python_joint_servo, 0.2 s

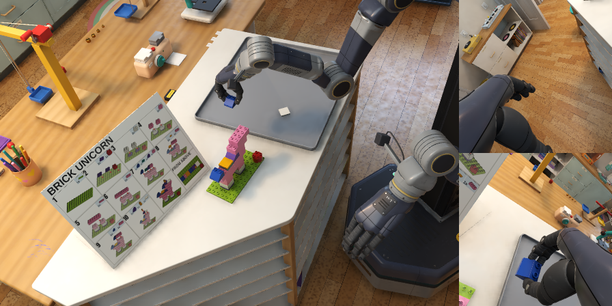R joints 8 37 0 91 -31 -103 42, 529 -363 174, 0 -1 -100, 44 -90 1, 26, tips 15 27 124, 23 69 125, 6 69 125, -10 43 56, -22 42 51. L joints 46 52 -52 108 35 -98 26, 516 231 235, 0 0 -100, -100 0 0, 96, tips 15 12 123, 21 -106 124, 4 -106 125, -13 -107 122, -28 -104 102. Torso joints 573. Base. Camera 909 553 1139, -22 -59 -78, -86 49 -14
right.servo_j([0.146, 0.640, 0.002, 1.596, -0.540, -1.791, 0.728])
right.gripper.move(0.026)
right.move_thumb(0.015, 0.027, 0.124)
right.move_index(0.023, 0.069, 0.125)
right.move_middle(0.006, 0.069, 0.125)
right.move_ring(-0.010, 0.043, 0.056)
right.move_little(-0.022, 0.042, 0.051)
left.servo_j([0.801, 0.912, -0.907, 1.877, 0.603, -1.714, 0.456])
left.gripper.move(0.096)
left.move_thumb(0.015, 0.012, 0.123)
left.move_index(0.021, -0.106, 0.124)
left.move_middle(0.004, -0.106, 0.125)
left.move_ring(-0.013, -0.107, 0.122)
left.move_little(-0.028, -0.104, 0.102)
torso.move(0.573)
base.move(0.000, 0.000, 0.000)

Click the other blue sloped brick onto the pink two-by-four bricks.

right.servo_j([0.079, 0.740, -0.044, 1.515, -0.558, -1.862, 0.802])
right.gripper.move(0.012)
right.move_thumb(0.017, 0.045, 0.119)
right.move_index(0.023, 0.058, 0.123)
right.move_middle(0.006, 0.060, 0.122)
right.move_little(-0.022, 0.041, 0.051)
left.servo_j([0.802, 0.911, -0.907, 1.877, 0.603, -1.713, 0.455])
